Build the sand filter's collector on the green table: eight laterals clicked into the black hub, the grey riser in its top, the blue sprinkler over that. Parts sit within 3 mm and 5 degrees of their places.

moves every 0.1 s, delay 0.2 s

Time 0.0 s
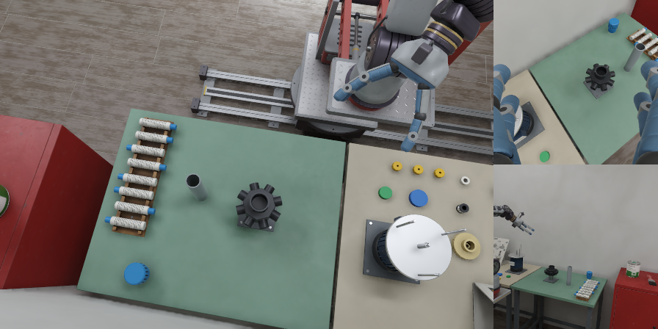C573 R559645315447559440428506569126t518426647i518574647m482574647r482426647e613613446

hold
B500497500
B500489500
B500477500
B500465500
B500454500
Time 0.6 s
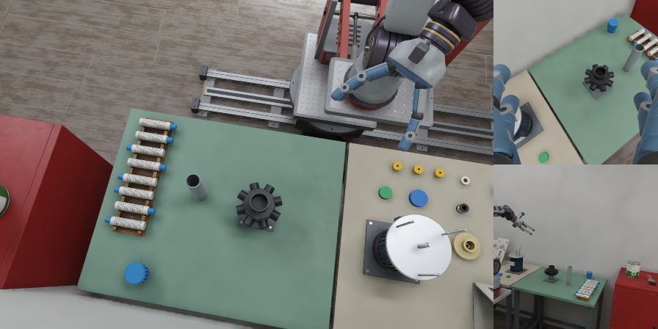C573 R558645316447559440428506569126t518426647i518574647m482574647r482426647e612613446

B500445500
B500438500
B500432500
B500429500
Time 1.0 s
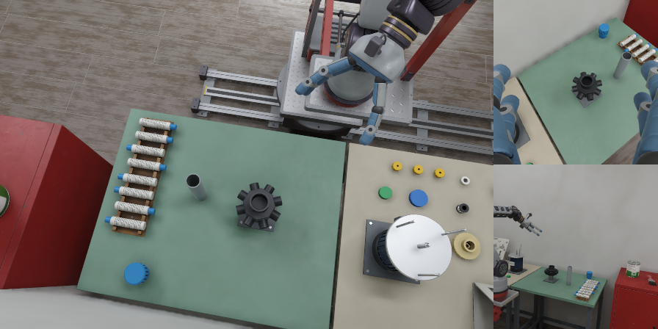C573 R538645319447559440428506569126t518426647i518574647m482574647r482426647e596613449

B500427500
B500428501
B501430501
B501434500
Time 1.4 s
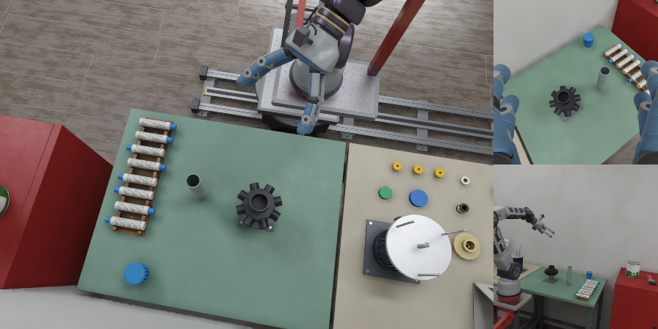C573 R511645324447559440428506569126t518426647i518574647m482574647r482426647e568613454

B500441500
B499449500
B500459500
B500470500
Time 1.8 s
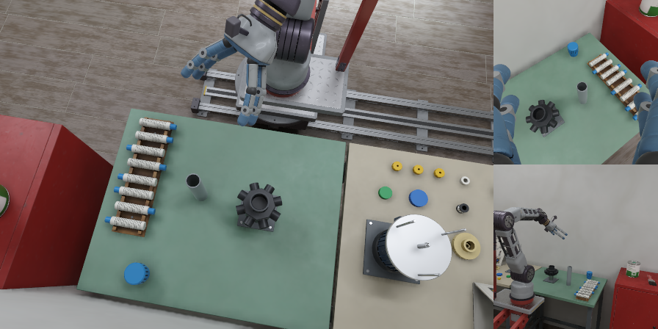C573 R485645329447559440428506569126t518426647i518574647m482574647r482426647e542613458

B500482500
hold
hold
hold
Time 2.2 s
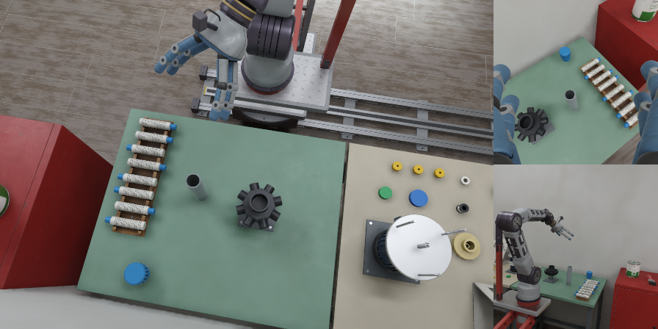C573 R475645331447559439428506569126t518426647i518574647m482574647r482426647e529613461

hold
hold
R499503491500501498500t500502500i500498500m500498500r500502500
R497507480499502496500t500506500i500494500m500494500r500506500
R495516462499503492500t500509500i500491500m500491500r500509500
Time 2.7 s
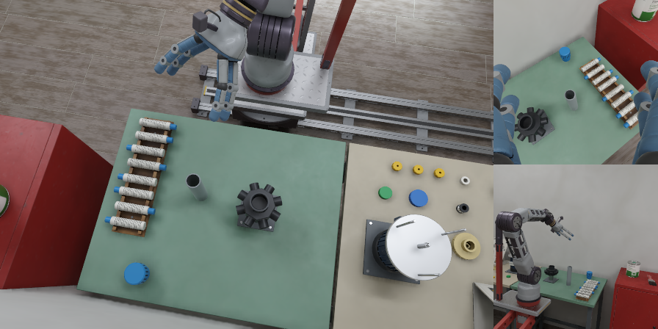C573 R475645331447559440428506569126t518426647i518574647m482574647r482426647e529613461

R492522451498505489500t500510500i500490500m500490500r500510500
R487531443499507486500t500509500i500490500m500490500r500510500
R480534446498508485500t500507500i500490500m500490500r500510500
R469538457498508484500t500505500i500490500m500490500r500510500
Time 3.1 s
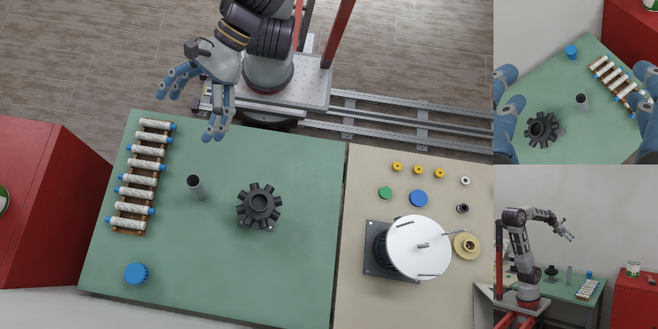C573 R473650318450564441432513572112t518436647i518564647m482564647r482436647e526606447

R458539474498509484500t500505500i500489500m500489500r500511500
R450537497499509483500t500506500i500489500m500489500r500511500
R447534517499510483500t500508500i500489500m500489500r500511500
R450528535499510484500t500508500i500489500m500489500r500511500
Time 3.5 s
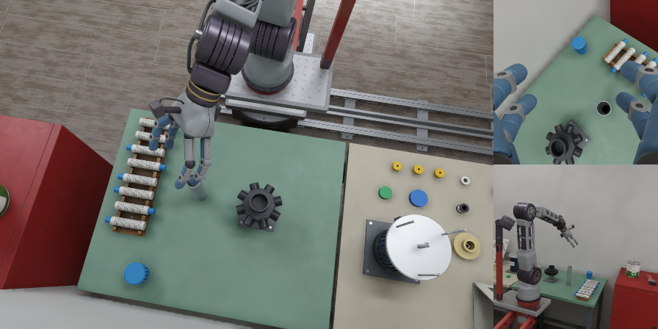C573 R462665301459573445445528579090t518444647i518551647m482551647r482449647e522600421

R456525545500511484500t500508500i500489500m500489500r500511500
R462520553501511484500t500508500i500489500m500489500r500511500
R467518558502512484500t500509500i500489500m500489500r500511500
R474515562502512484500t500509500i500493500m500493500r500507500
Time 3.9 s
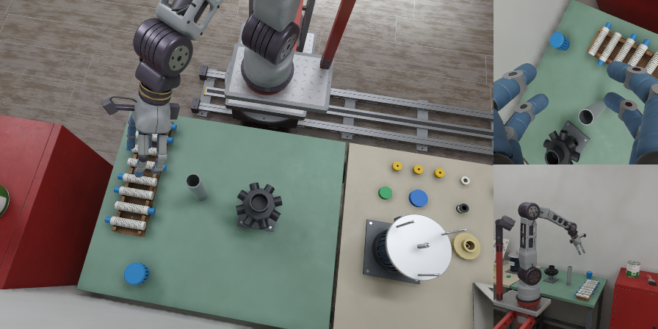C573 R442678312469581450465539585067t518454647i518538647m482538647r482462647e520599413

R479514564502512485500t500510500i500494500m500494500r500506500
R484511566503512485500t500510500i500495500m500495500r500505500
R489509567504512485500t500506500
R494507564504511486500t500506500
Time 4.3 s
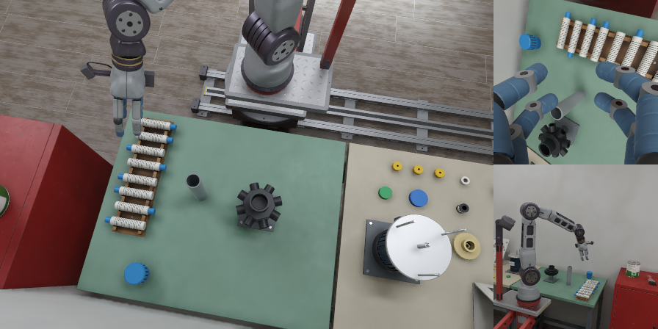C573 R431684336480587455488543589045t518466647i518528647m482528647r482472647e520599411

R497506558504510488500t500504499i500495499m500495499r500505499
R499504543504508491500t500509497i500488496m500488496r500512496
R501502528503505494500t500502500i500501500m500501500r500499500
R501501513
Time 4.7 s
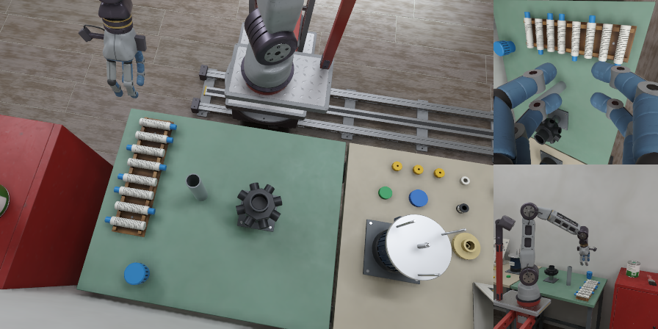C573 R428687359489591459508541591034t518474647i518524647m482524647r482476647e520599410

hold
hold
Ri500501500m500501500r500499500
hold
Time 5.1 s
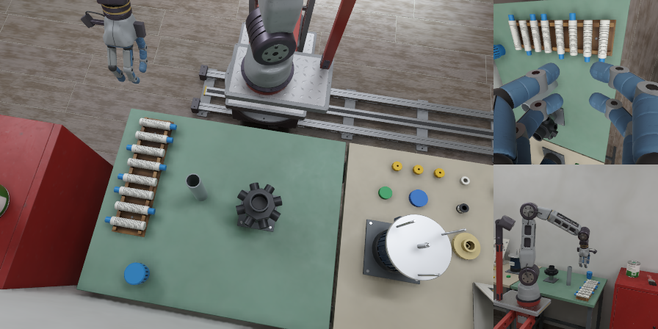C573 R428688369494592462516538591030t518476647i518523647m482523647r482477647e520599410

R500501499
R500505499e501505499
R500511500e501511499
R500517500e501518498
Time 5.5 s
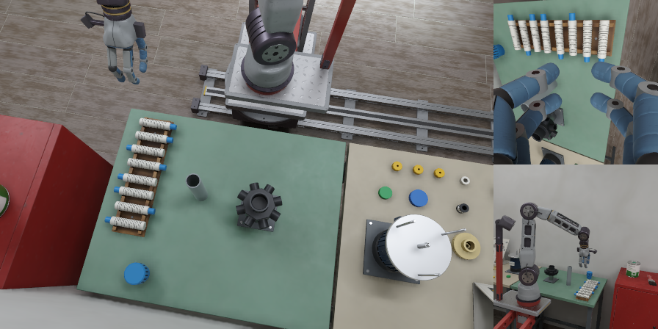C573 R428688369494593463516538591031t518476647i518524647m482524647r482476647e520599410

R500521500e501521498
R500527499e500523497
R500528500e499523498
R500527500e499523498
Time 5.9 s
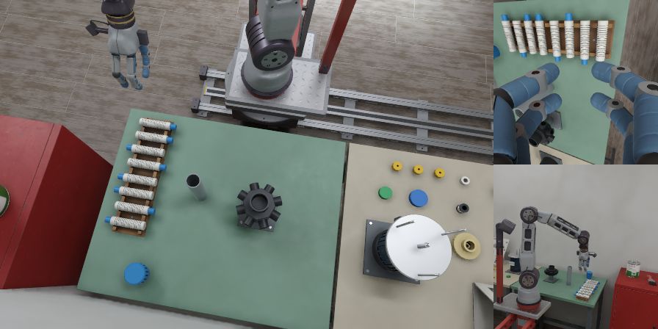C573 R428696369494593463516538591031t518476647i518524647m482524647r482476647e519605409

R500524501e501523499
R500523501e501523499
R500521501e501523500
R500522500e501523500
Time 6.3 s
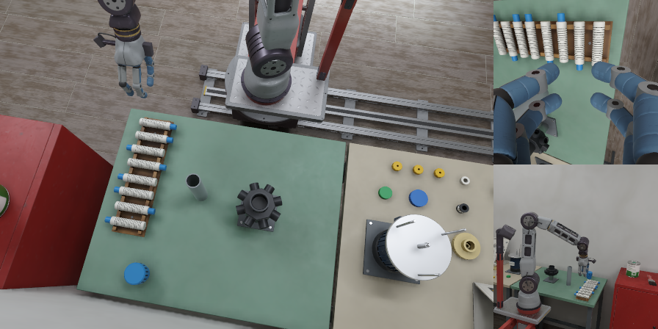C573 R428706369494593463516538591031t518476647i518524647m482524647r482476647e519614408

R500523500e501523501
R501524500e500523501
R500523501e500523501
R500523501e500523502
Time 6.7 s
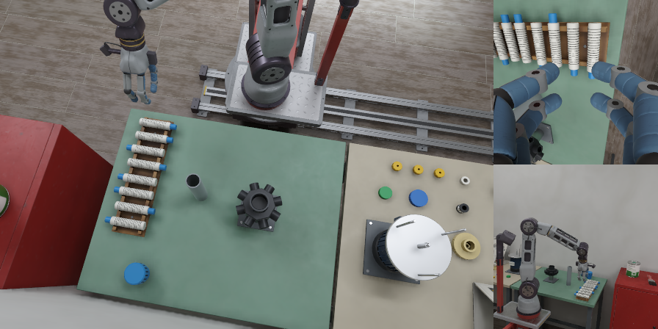C573 R428715369494593463516538591031t518476647i518524647m482524647r482476647e519624408

R500522501e500523502
R500521500e501523503
R500522500e500523503
R500523500e500523503
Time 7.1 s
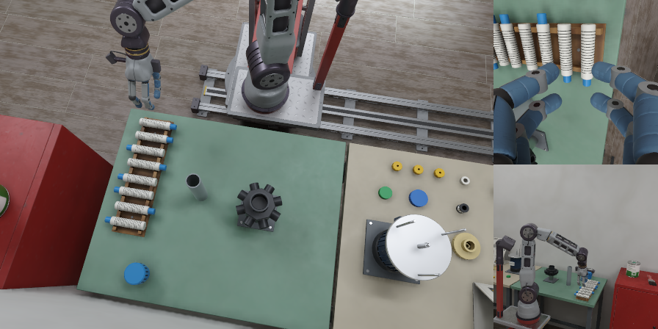C573 R428725369494593463516538591031t518476647i518524647m482524647r482476647e519633409

R500523500e500523504
R500521500e500523504
R500518499e501523505
R500513499e501520505
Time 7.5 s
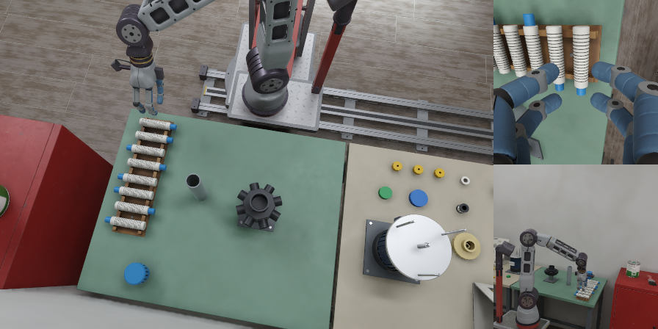C573 R428734369494593463516538591031t518476647i518524647m482524647r482476647e519642410

R500507499
hold
R500501500
hold
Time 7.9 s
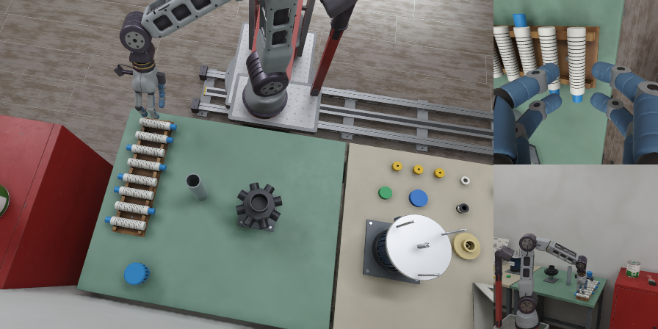C573 R428738369494593463516538591031t518476647i518524647m482524647r482476647e519650412

hold
hold
R499508497501501500500
R497517494
R497524491
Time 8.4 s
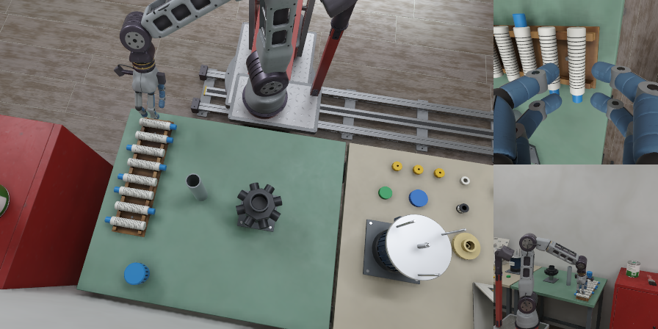C573 R428738369494593463516538591031t518476647i518524647m482524647r482476647e519649412

R498524491
R499523491
R498521492
R499516493
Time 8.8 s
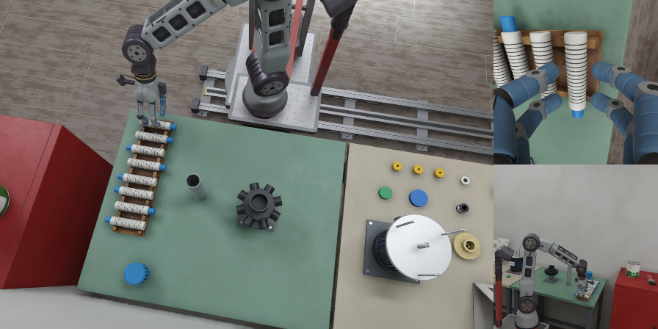C573 R427746366493593464517537591031t518476647i518524647m482524647r482476647e515649411

R499511496
R500505498
hold
hold
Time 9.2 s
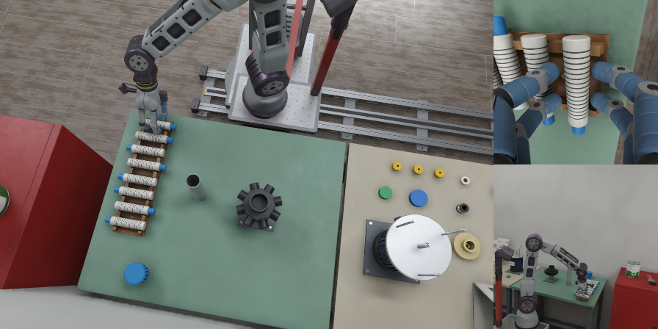C573 R427753363493593464517537591031t518476647i518524647m482524647r482476647e511650410

hold
Rt500504500i500496500m500496500r500504500
Rt500505500i500495500m500495500r500505500
Rt500506500i500495500m500495500r500505500
Rt500505500i500495500m500495500r500505500
Rt500507497i500489496m500489496r500511496
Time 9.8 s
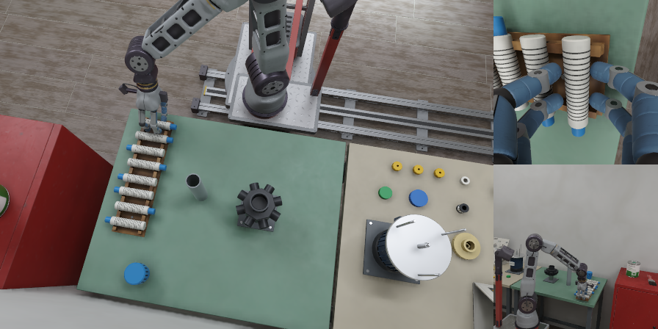C573 R427753363493593464517537591025t518480647i518521647m482521647r482479647e510650409

Rt500521489i500469484m500469484r500530484
Rt500532481i500455470m500456471r500544471
Ri500457473m500458473r500541474
R500495501t500532481i500454469m500455469r500543471
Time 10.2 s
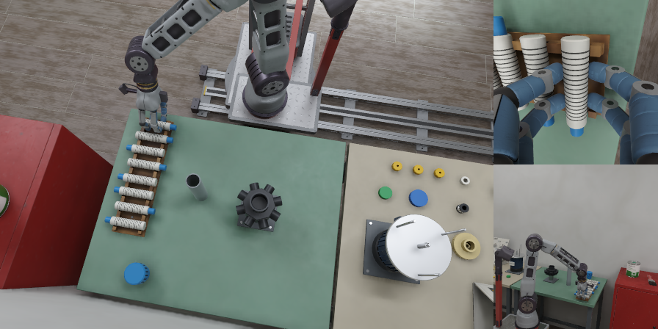C573 R427753363493593464517537591019t518483646i518518646m482518646r482483646e511650409

R500486503i500454468m500454468r500544470
R501472496499501503500t500532480i500453467
R503457483499502508500
R504449469498502512500
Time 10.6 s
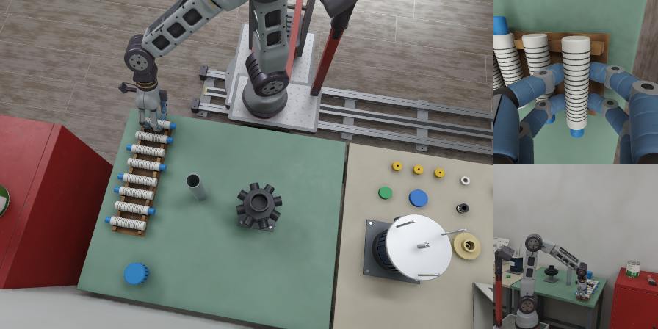C573 R427751364493593464517537591017t518484645i518518646m482517646r482484645e512649410

R504447459497502515500t500533480i500452465m500453466r500545468
R505450452495500515500
R506450449495497515500
R508453448494495515500
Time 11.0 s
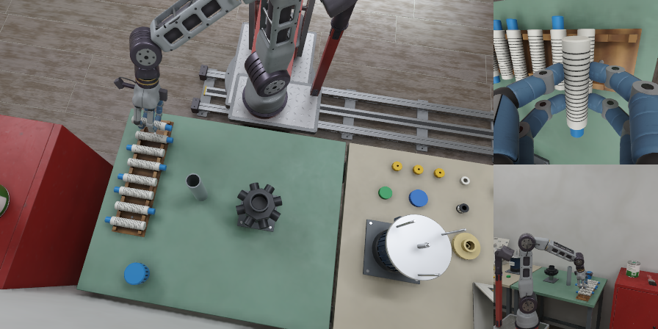C573 R427733353479590462513541590017t518485645i518518646m482517646r482484645e523649414

R511456446494493515500
R515460445493490515500
R518464443493487514500
R523469443493485512500
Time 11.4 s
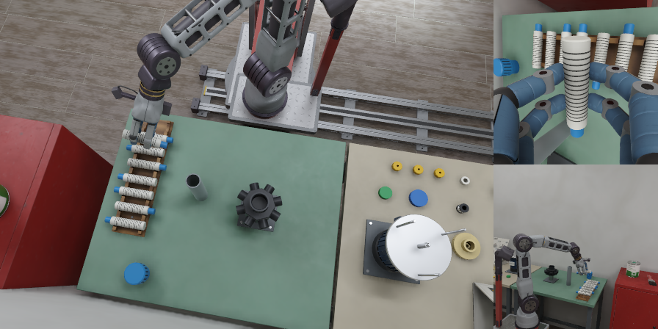C573 R430713332464581454499549587017t519485645i518518646m482517646r482484645e527650419

R528474441494482511500
R533480442496479511500
R536486442498477511500
R540493443501475512500
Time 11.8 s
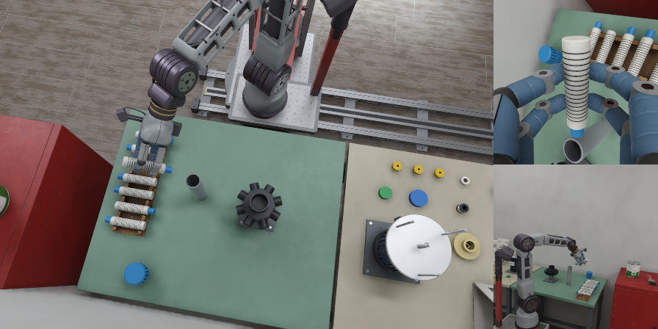C573 R439700309461570440473553580017t519485645i518518646m482517646r482484645e524650419

R543500445503474513500
R547506448506473514500
R549513451510474516500
R551519455513474519500
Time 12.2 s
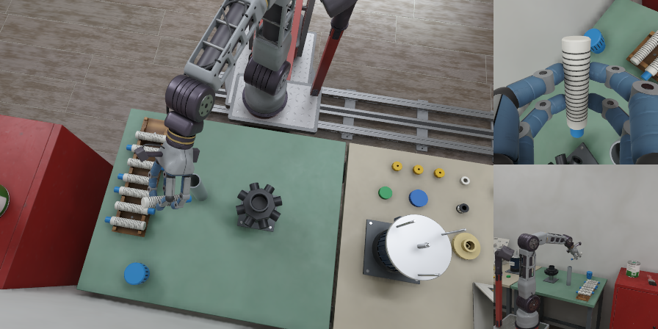C573 R455696286471565430441545566017t518485645i518518646m482517646r482484645e518649413

R553525459516476521500
R553530464518478522500
R554536469520481523500
R553540474522483522500
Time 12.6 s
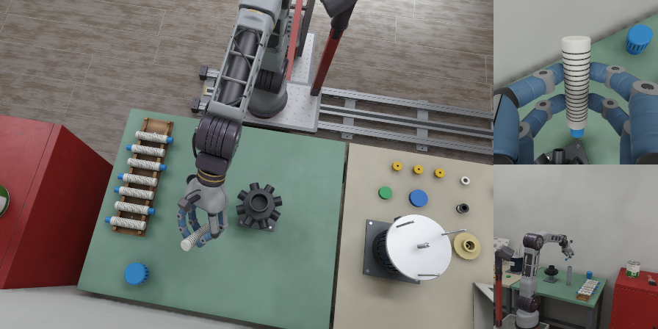C573 R476702267478571433413517546017t518485645i518518646m482517646r482484645e514650401

R553543477523486522500
R552545480525489522500
R552547483528490524500
R547543486530492525500
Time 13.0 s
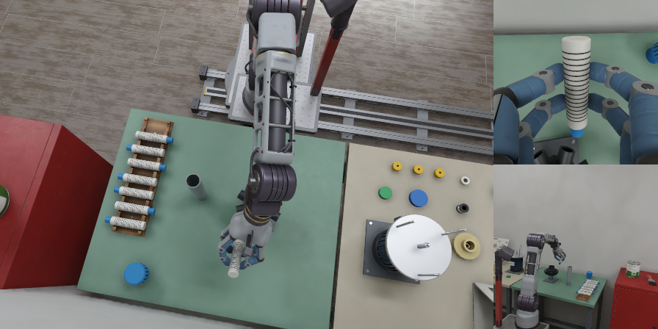C573 R497718257469580449405478523017t518485645i518518646m482517646r482484645e517653382

R538536491531493525500
R525525498526495520500
R510514506516497512500
R501504509506498505500
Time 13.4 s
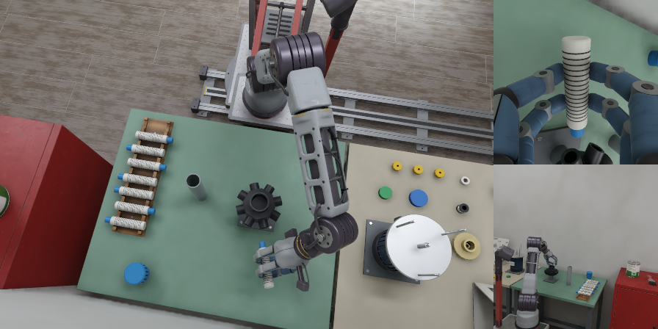C573 R515735252446581477418443495017t519485645i518518646m482517646r482484645e529665357

hold
R499501502
hold
hold
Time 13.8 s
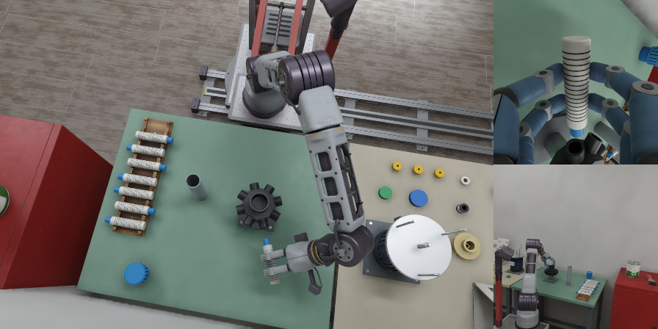C573 R517738255437577486425436484017t519485645i518518646m482517646r482484645e533669352

R501500500
R502500502501500500500
R503501504501499500500
R503501505501498500500
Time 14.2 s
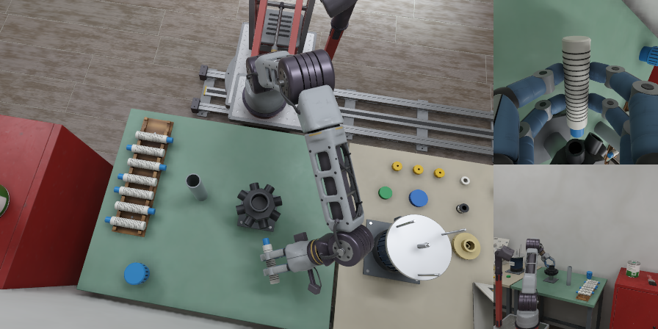C573 R517739255437577486425436484017t519485645i518518646m482517646r482484645e533669352

R501501505m500452465r500545469
R500500506
R499500506
R499499506
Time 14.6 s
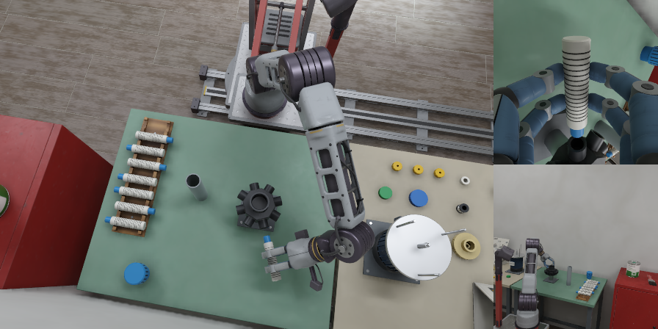C573 R518739257437577486425436482017t519485645i518518646m482517646r482484645e533668354

R499500505
R498500506
R499501506t500532481m500453465
R498500506
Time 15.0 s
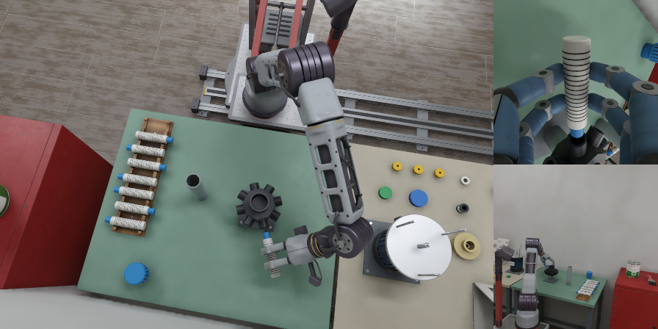C573 R517739259438577486425436482017t519485645i518518646m482517646r482484645e532666356

R499500506
R498499506
R499500506
R499500506
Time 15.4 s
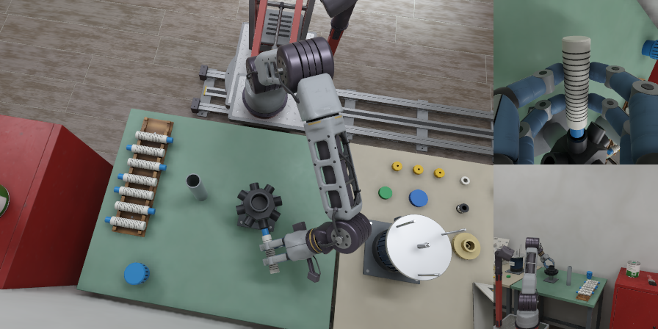C573 R517739262438577486425436482017t519485645i518518646m482517646r482484645e532665358

R499500506
R499499506i500452464
R499500505
R499500505
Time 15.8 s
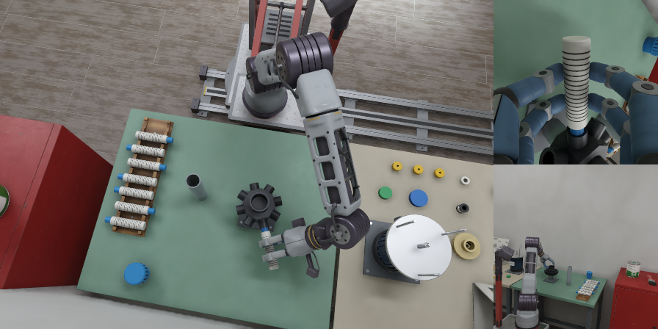C573 R516739264438577486425436482017t519485645i518518646m482517646r482484645e531664360

R499500506
R498500506
R498500506
R498500508
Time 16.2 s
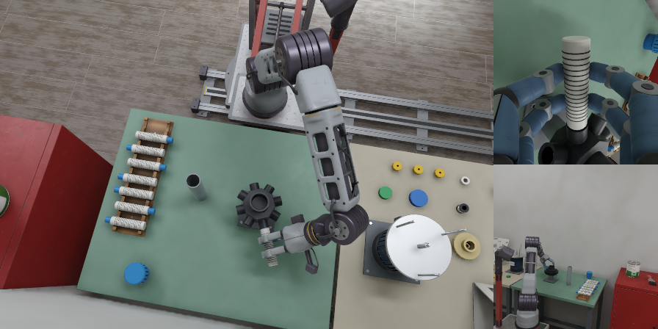C573 R516739266438577486425436482017t519484645i518518646m482517646r482484645e531663362

R498500509
R497500511t499534479i500452466r500546467
R500500500
hold
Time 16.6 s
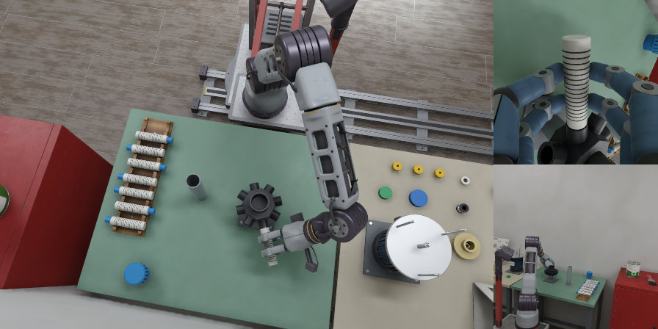C573 R516739266438577485425436482017t519485645i518518646m482517645r482484645e531662363

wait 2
R500499501500500500500
hold
R500500500
R500500499
R500500498
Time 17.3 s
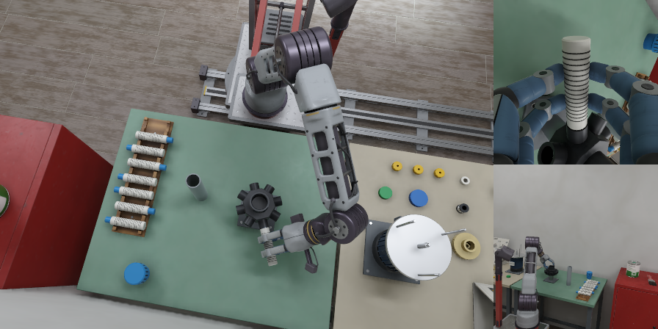C573 R516739266438577486425436482017t518485645i518518646m482517645r482484645e531662362

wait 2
R500500499500500500500t500520490i500470485m500470485r500529485
Rt500502499i500497499m500497499r500503499
R501499500t500499500i500500501m500500501r500500501
R503497500i500501500m500500499r500500499
R507492500t500500499m500500499r500500499
